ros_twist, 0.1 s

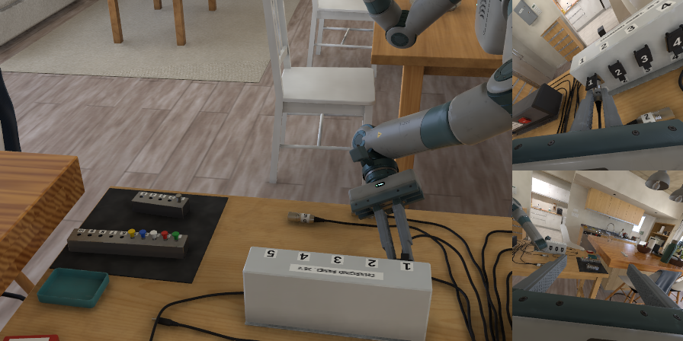R 566 -104 377, 32 95 -7, 94 -31 14, 128. L 307 727 66, -24 87 -44, 90 2 -45, 17. Camera 372 1613 761, 18 -85 -50, -98 -19 -3

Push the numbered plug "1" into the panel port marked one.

right_twist: {linear: {x: 0.000, y: -0.001, z: 0.000}, angular: {x: 0.00, y: 0.00, z: 0.00}}
right_gripper: {position: 0.128}
left_twist: {linear: {x: 0.002, y: 0.000, z: -0.001}, angular: {x: -0.01, y: 0.30, z: 0.01}}
left_gripper: {position: 0.000}
